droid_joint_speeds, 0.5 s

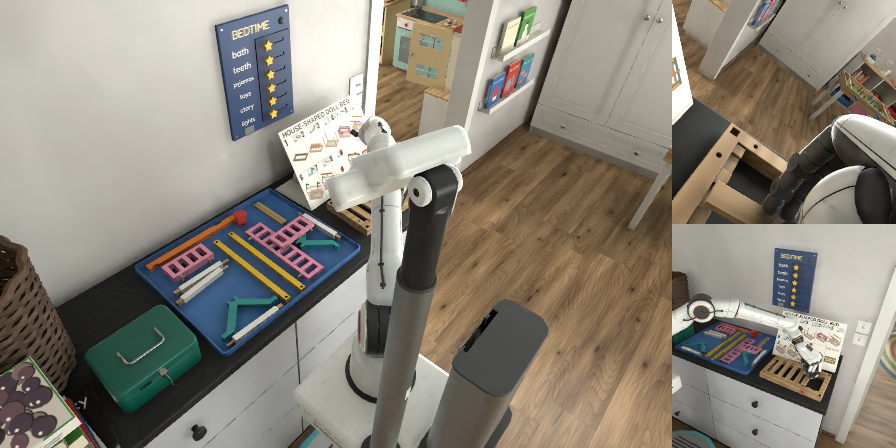R joints 49 54 57 -56 58 53, 509 -680 68, -6 -3 -100, -13 -99 3, 3, tips 20 53 176, 33 75 178, 9 81 179, -15 61 80, -31 59 72. Torso joints 571. Base. Camera -239 529 1086, 48 -57 -67, -75 -66 2

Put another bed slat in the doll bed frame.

[-0.01, 0.03, -0.01, -0.01, -0.01, 0.02, 1.00, 0.000, 0.000, 0.000, 0.000, 0.000, 0.000, 0.000, 0.000, 0.000, 0.000, 0.000, 0.000, 0.000, 0.000, 0.000, 0.000, 0.000, 0.000, 0.000]
